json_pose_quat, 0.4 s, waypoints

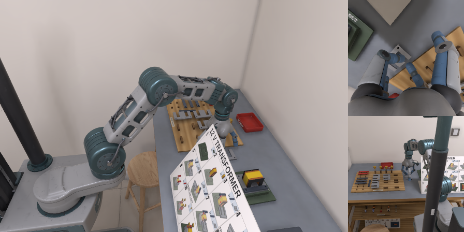R 660 178 63, 0 0 -100, -3 100 0, 10, tips 0 -16 155, 90 0 158, 0 12 152, -91 0 158. Base. Camera 355 -507 764, 13 79 -60, 99 -15 2
{"arm": {"position": [0.660, 0.178, 0.063], "rotation": [0.000, 0.017, -1.000, 0.000], "gripper": 0.010, "thumb": [0.000, -0.016, 0.155], "index": [0.090, 0.000, 0.158], "middle": [0.000, 0.012, 0.152], "ring": [-0.091, 0.000, 0.158]}, "base": [0.000, 0.000, 0.000]}

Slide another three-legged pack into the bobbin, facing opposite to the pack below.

{"arm": {"gripper": 0.000, "thumb": [0.000, 0.008, 0.139], "index": [0.101, 0.000, 0.154], "middle": [0.000, -0.020, 0.128], "ring": [-0.101, 0.000, 0.154]}}
